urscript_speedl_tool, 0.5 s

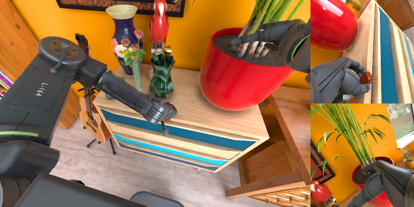R 220 123 312, -46 38 80, 85 -6 52, 81, tips 13 -10 103, 18 89 104, 3 90 105, -11 90 102, -24 88 86. L 54 517 351, -18 94 29, -85 0 -53, 22, tips 13 -22 104, 20 -56 105, 6 -57 105, -8 -34 54, -18 -33 49. Camera 1372, 0 76 65, 100 0 0

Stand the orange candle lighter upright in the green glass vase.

speedl(in_tool([0.000, 0.000, 0.000, 0.00, 0.00, 0.00]), a=5) # right
rq_move(0) # right
set_thumb([0.000, 0.000, 0.000]) # right
set_index([0.000, 0.000, 0.000]) # right
set_middle([0.000, 0.000, 0.000]) # right
set_ring([0.000, 0.000, 0.000]) # right
set_little([0.000, 0.000, 0.000]) # right
speedl(in_tool([0.015, 0.006, -0.031, 0.00, 0.00, 0.00]), a=5) # left
rq_move(236) # left
set_thumb([0.001, -0.003, -0.004]) # left
set_index([-0.001, 0.006, -0.003]) # left
set_middle([-0.001, 0.004, -0.003]) # left
set_ring([0.000, 0.000, -0.005]) # left
set_little([0.000, 0.000, -0.005]) # left
